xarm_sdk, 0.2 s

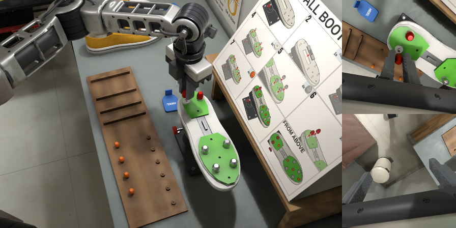R 321 -98 355, 0 0 -100, 0 100 0, 110. L 463 417 202, 0 0 -100, 68 -74 0, 16. Base. Camera 474 -176 873, -5 61 -79, 100 9 0
right.set_servo_cartesian([321.2, -97.8, 355.2, 179.9, 0.0, 179.9])
right.set_gripper_position(850)
left.set_servo_cartesian([463.2, 417.0, 201.9, -179.9, 0.1, 42.7])
left.set_gripper_position(121)
base.move(0.0, 0.0, 0.0)

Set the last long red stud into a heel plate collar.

left.set_servo_cartesian([465.1, 418.7, 198.9, -179.9, 0.1, 42.7])
left.set_gripper_position(0)
base.move(-0.1, -0.1, 0.0)
